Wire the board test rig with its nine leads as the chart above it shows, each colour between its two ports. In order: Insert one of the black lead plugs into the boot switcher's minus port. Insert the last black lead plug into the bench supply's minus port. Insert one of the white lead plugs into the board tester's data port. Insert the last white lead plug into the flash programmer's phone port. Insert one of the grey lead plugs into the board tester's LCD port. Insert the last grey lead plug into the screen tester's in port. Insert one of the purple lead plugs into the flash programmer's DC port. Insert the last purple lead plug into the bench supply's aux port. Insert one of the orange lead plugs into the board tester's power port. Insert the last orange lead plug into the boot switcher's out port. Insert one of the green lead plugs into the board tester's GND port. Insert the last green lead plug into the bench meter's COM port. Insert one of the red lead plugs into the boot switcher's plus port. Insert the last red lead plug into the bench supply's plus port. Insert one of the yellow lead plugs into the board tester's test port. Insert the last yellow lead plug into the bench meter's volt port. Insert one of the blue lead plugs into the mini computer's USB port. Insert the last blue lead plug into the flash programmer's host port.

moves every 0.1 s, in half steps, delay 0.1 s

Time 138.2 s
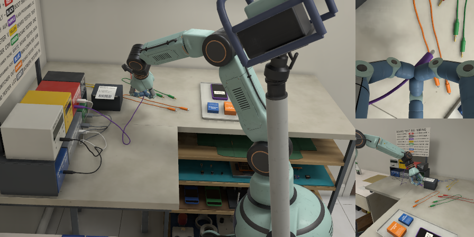C530 R478677610505586551591474533001t500492633i506504630m492507633e543596531

R495420462490474498500
R489442438488470499500t500508495i495497496m509492492
R485466420488466499500t500509494i494496495m511492491
R482484411488464499500t500510493i493495494m512491490
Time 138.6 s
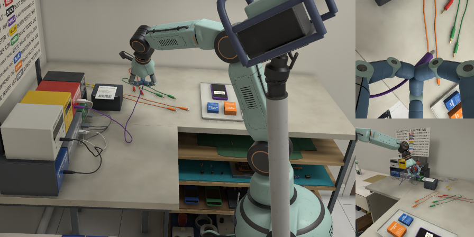C530 R476664597495589545581477555001t500492633i506504630m492507633e551591524

R482492406488462499500i492495494
R482496406489460501500m512490489
R482498406492458502500t500510493
R484498405493456504500
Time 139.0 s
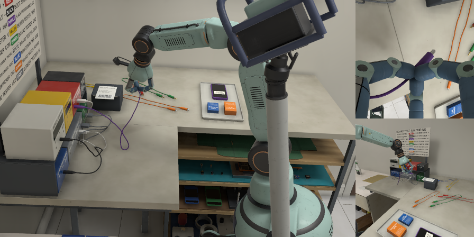C530 R472663577483592536560481578001t500493633i506504630m492507633e559587518

R482498406494454505500
R482498406495454507500
R483498408495454507500
R482498406497454508500
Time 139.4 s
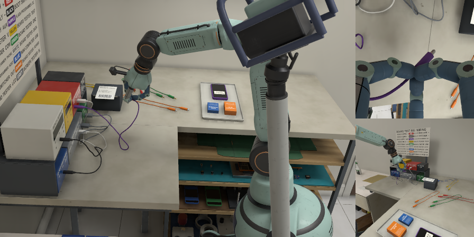C530 R467662556468592524531486594001t500493633i506504630m492507633e568584514

R481496404501454511500
R482498406502456513500
R483498408504458512500
R482498406504460512500
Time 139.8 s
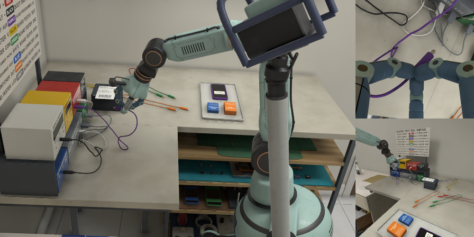C530 R463661535455588514500484599001t500493633i506504630m492507633e575583512

R481498404504460513500
R479500408507464514500
R471502411507466514500
R452510426506468513500
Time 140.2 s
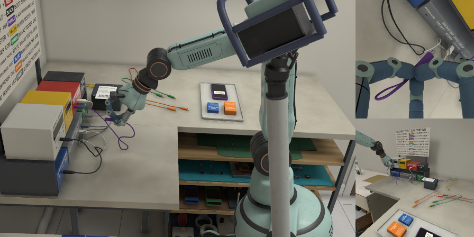C530 R458660514444582504474477594001t500493633i506504630m492507633e576583514

R432516449506472513500
R421520472505478511500
R423522489504484509500
R438520497503492505500
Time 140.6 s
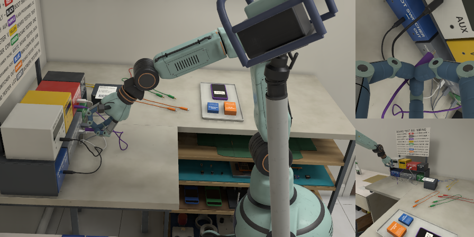C530 R442664507438578498461471587001t500493633i506504630m492507633e563585513

R457514499
R478508500t500509494i494496495m511491491
Rt500507495i495497497m509492493
hold
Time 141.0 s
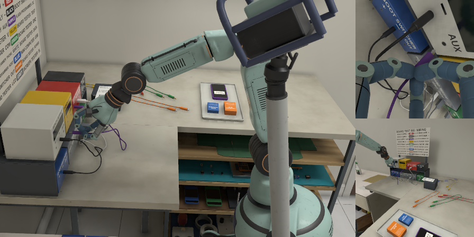C530 R436666507437578498460470587001t500493633i506504630m493507633e557587513

Rm509492492
R498500501t500508495i494496496
R491498500500504500500t500509494m510491491
R484496499500508500500i494496495
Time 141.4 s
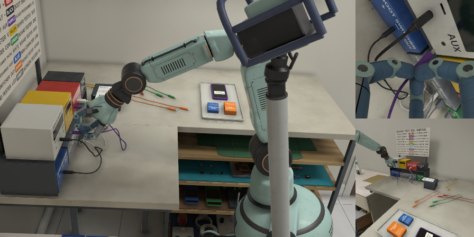C530 R435666507437578499461470587001t500493633i506504630m493507634e557587513

R481496498500508500500
R484496499500506500500
R489498501500504500500
R494504501
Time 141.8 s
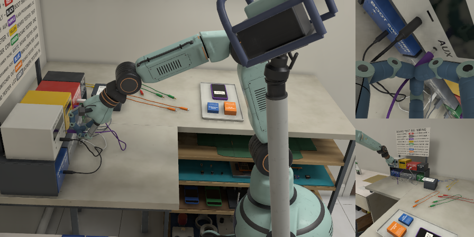C530 R432665507437578502465470589001t500493633i506504630m493507634e554588512

R495504503
R495504503
R495502503
R494500501i493495495m511491490
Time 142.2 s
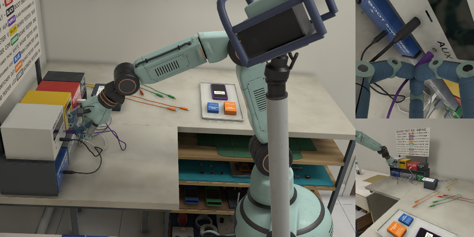C530 R431666507437578502465470589001t500493633i506504630m493507634e553589512

R493498499t500510493i492494494m512490489
R493498499t500511491i490494492m514489487
Rt500512491
hold
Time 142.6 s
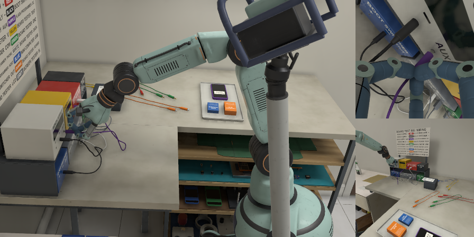C530 R431665507437578502465470589001t500493633i506504630m493507634e552589512

Ri490493492
R496500500
Rt500514489i487492489m517487483
R491500500t500519483i481488480m523484474
R487500500t500520482i480488479m524483472
R484500499
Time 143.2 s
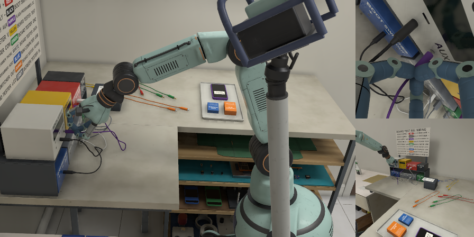C530 R430665507437578502465470589000t500493633i506504630m492507633e552589512

R479502499
R478502500
R480502501
hold
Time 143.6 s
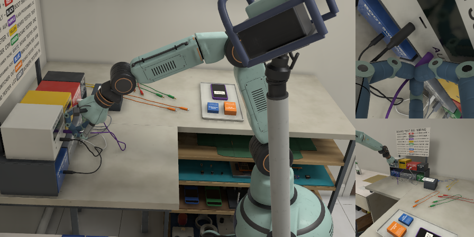C530 R429665507438578502465470589000t500493633i505504630m492507633e550590512

hold
R491500500t500520483i481488480m524483473
R498500501t500514488i487491487m518487481
R500502500t500500496i499498497m504495493
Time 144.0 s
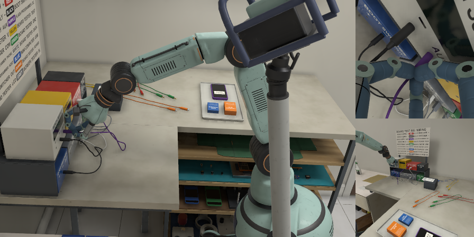C530 R429665507437578502465470589000t500493633i505504630m492507633e551589512

Rt500491499i509504502m493501498
R503500501499500498500t500489500i510505503m491502499
R511498499t500490502m490503501
R525488501t500496501i506504503m495502502
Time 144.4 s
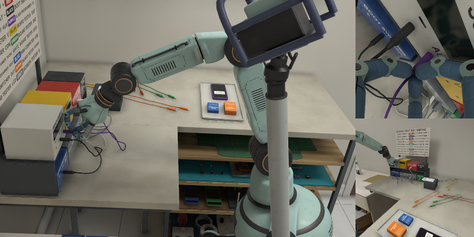C530 R429665507438578502465471589015t500484632i513507631m486508631e552589512

R540474500i502501501m499501501
R561456501
R574444501m501500500
R572438502
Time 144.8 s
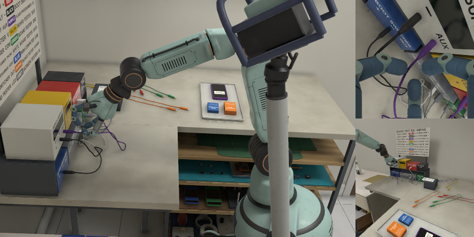C530 R440658507437578502465470589021t500481632i516509633m484509633e566585513

R563442500
R545456500
R531468500
R515484499
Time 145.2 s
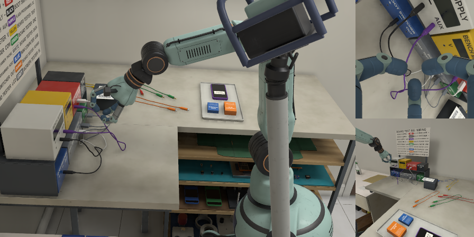C530 R452647507437578502466470589021t500481632i516509633m484509633e578583515

R504496500
hold
hold
B501500500
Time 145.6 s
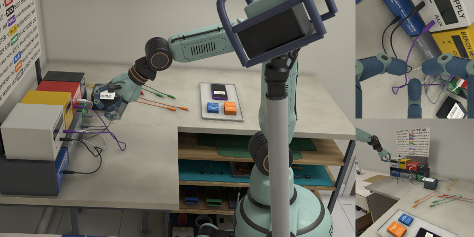C530 R454645507438578502465471589021t500481632i516509633m484509633e578583515

B510498500
B524496500
B537494500
B544492500
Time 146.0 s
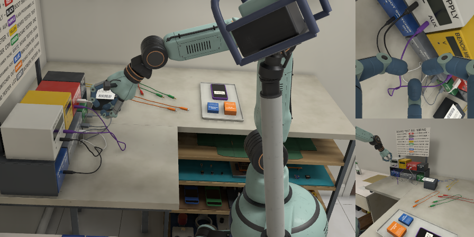C530 R446645511437578502465470589021t500481632i516509633m484509633e570583519

B541493500
B529495500
B513498500
hold
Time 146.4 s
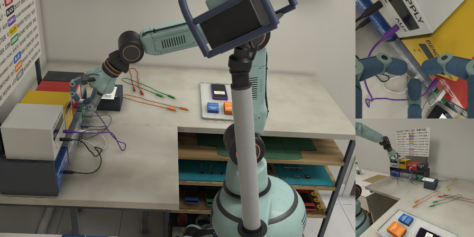C530 R433646518438578501465471589021t500481632i516509633m484509633e558583525

R507496496
hold
hold
hold
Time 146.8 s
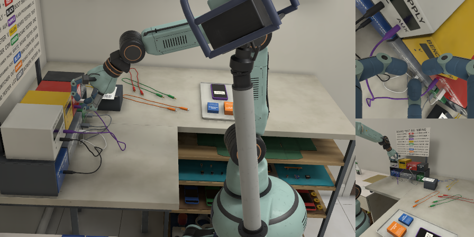C530 R434645518438578502465471589021t500481632i516509633m484509633e559583525

hold
R512506519500498496500
R522514540503494492500
R536520563504490485500
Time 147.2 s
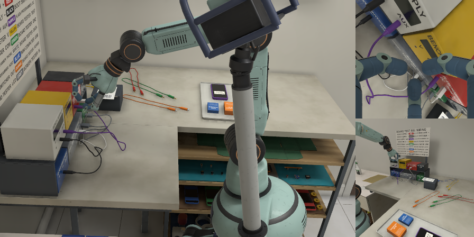C530 R437647522440580501463471588021t500481632i516509633m484509633e560583524

R546526578505488479500
R552530590507486474500
R553532592505484470500
R552534595504480469500
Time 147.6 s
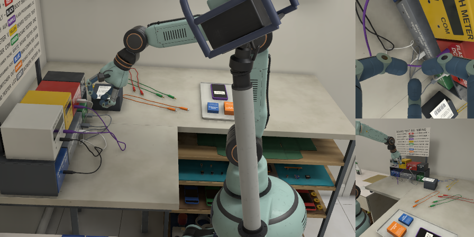C530 R448653541455589498448476582021t500481632i516509633m484509633e559582521

R552534595505478466500
R552532595504478464500
R552532595504476462500
R553534597501474462500
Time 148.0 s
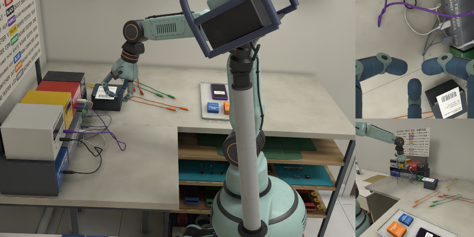C530 R461661561480598494430490571021t500482632i516509633m484509633e548584524

R552536595499476462500
R553536597497476463500
R552534595497474463500
R553536597496474464500
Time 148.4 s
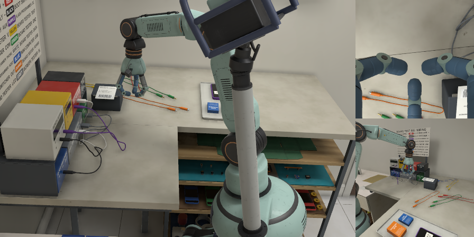C530 R473668582508599490418512556021t500482632i516509633m484509633e535589535

R553536597494476465500
R555536596492476466500
R552536595491478469500
R554536598491480469500
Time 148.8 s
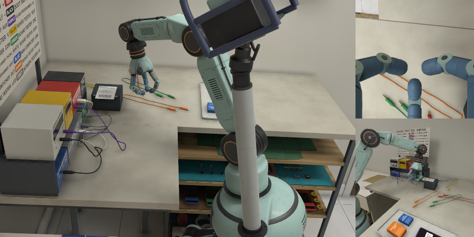C530 R486675603533593486415536538021t500482632i516509633m484509633e524599550

R553536592491482473500
R547538580493486477500
R537540564496488482500
R519542538498492487500
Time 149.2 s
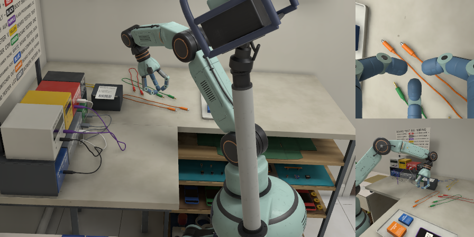C530 R496683620549586484418552526021t500482632i516509633m484509633e518610564

R506538513499496494500
R500522500
hold
hold
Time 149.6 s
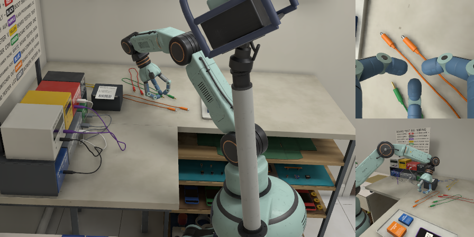C530 R497688622552584484419554524021t500482632i516509633m484509633e517613566

hold
R516518496499504498500
R532536493499510498500
R536544491500512500500
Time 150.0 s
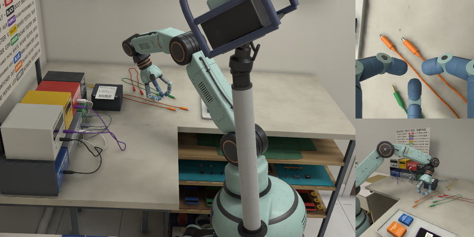C530 R500692621552584482421555527021t500482632i516509633m484509633e518612566

R531544491501512502500
R521538494
R513530498500502500500
R506526499
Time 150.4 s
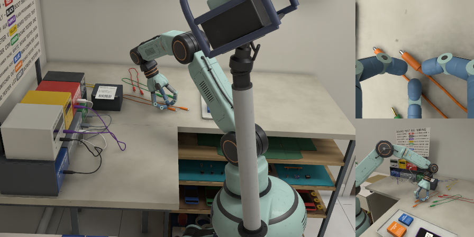C530 R506701619550584479422554531021t500482632i516509633m484509633e519612567

R504522498
R503516496
hold
R505512497i500503501m500503501
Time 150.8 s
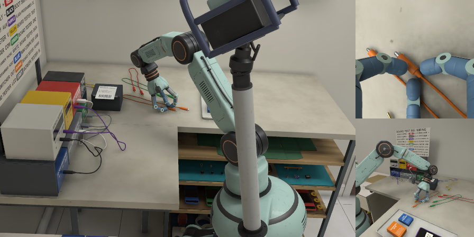C530 R505702619549585480421553532019t500482632i515507631m484507632e519612567

Ri500503502
Rt500505500i496500501m504501501
Rm504500501
Rt500505500
Rt500499500i495499501m504500501
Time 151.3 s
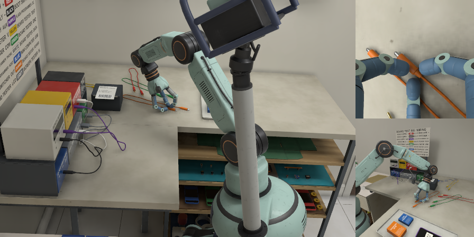C530 R506702619549585480421553532014t500485632i513506632m486506632e519612567

Rt500499500m504500500
Ri495499500m504499500
Ri495499500m505500501
Ri499502500
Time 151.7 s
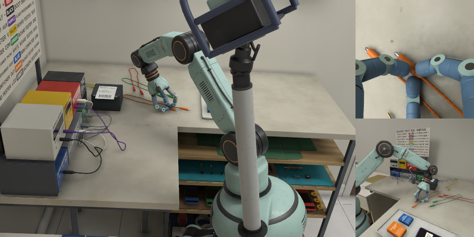C530 R506703619550585480422553532010t500485632i510504633m488504632e519612567

Rm505500501
Rt500502499i496500497m504501498
Rt500504498i493498496m505500496
hold
